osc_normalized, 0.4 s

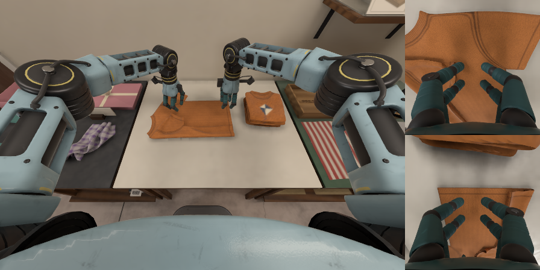R 587 -111 68, -1 0 -100, -100 -4 1, 28, tips 18 -22 131, 19 22 131, -19 22 131, -19 -22 131. L 597 130 43, -1 0 -100, 92 -39 -1, 28, tips 18 22 131, 19 -22 131, -19 -22 131, -19 22 131. Base. Head 0 57. Camera 125 0 513, 54 0 -84, 0 -100 0

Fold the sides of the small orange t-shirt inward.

[0.018, -0.002, 0.001, 0.000, 0.000, 0.000, 0.50, 0.000, 0.000, 0.000, 0.000, 0.000, 0.000, 0.000, 0.000, 0.000, 0.000, 0.000, 0.000, 0.011, -0.008, 0.033, 0.000, -0.012, -0.008, 0.49, 0.000, 0.000, 0.000, 0.000, 0.000, 0.000, 0.000, 0.000, 0.000, 0.000, 0.000, 0.000, 0.000, 0.000, 0.000, 0.000, 0.000]
